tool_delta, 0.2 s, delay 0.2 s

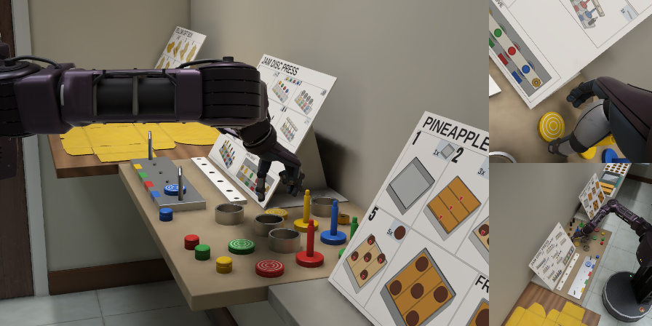R 70 412 1249, 0 100 0, 83 0 56, 61, tips 13 2 104, 20 76 105, 5 76 105, -8 34 55, -17 32 50. Base. Camera 463, 0 27 96, 100 -1 0

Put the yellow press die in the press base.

R500498509500500500500t500500500i500501500m500500500r500500500l499500499
